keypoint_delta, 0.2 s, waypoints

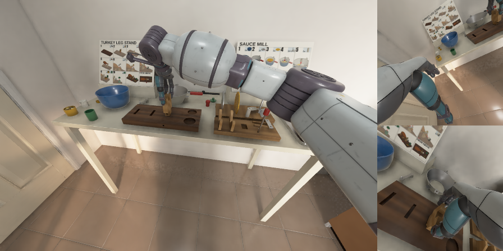R -112 262 589, -1 100 -6, 16 6 98, 67, tips 22 13 153, 34 99 155, 9 100 154. L -690 154 203, 0 100 0, 0 0 -100, 119, tips 21 14 152, 30 -130 154, 6 -130 154. Base. Head 0 36. Camera 393, 0 59 80, 100 0 0

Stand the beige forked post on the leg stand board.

R501505500500501515495500486t501518499i499493499m500491498 L500500500 B500500500 E500500
